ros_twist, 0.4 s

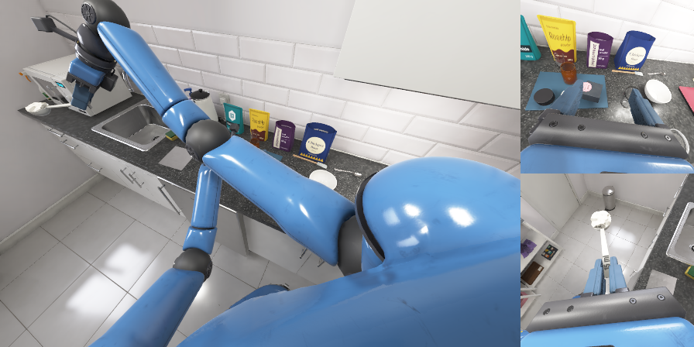R 710 166 495, 20 68 -70, 96 -28 0, 13. L 589 -277 234, 34 -81 -47, -91 -41 5, 83. Base. Head -29 50. Camera 98 -37 724, 56 -31 -77, -48 -88 0

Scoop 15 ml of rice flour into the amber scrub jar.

right_twist: {linear: {x: 0.000, y: 0.000, z: 0.000}, angular: {x: 0.00, y: 0.00, z: 0.00}}
right_gripper: {position: 0.000}
left_twist: {linear: {x: 0.000, y: 0.000, z: 0.000}, angular: {x: 0.00, y: 0.00, z: 0.00}}
left_gripper: {position: 0.083}
cmd_vel: {linear: {x: 0.147, y: 0.102}, angular: {z: -0.160}}
head: {pan: 0.00, tilt: 0.00}
